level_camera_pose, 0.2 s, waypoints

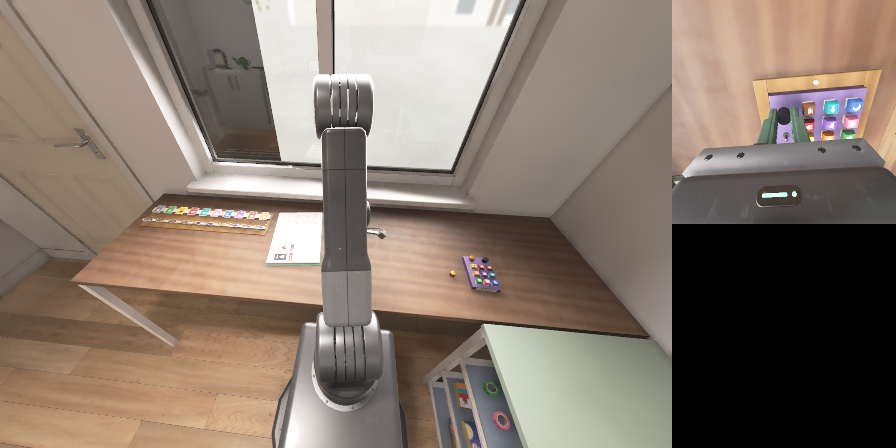R 72 699 535, 0 100 0, -9 0 -100, 18. Base. Camera 739, 0 70 72, 100 0 0
R518675384500600500491500400018 B500500500

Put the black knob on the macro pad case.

R518677384500600500491500400000
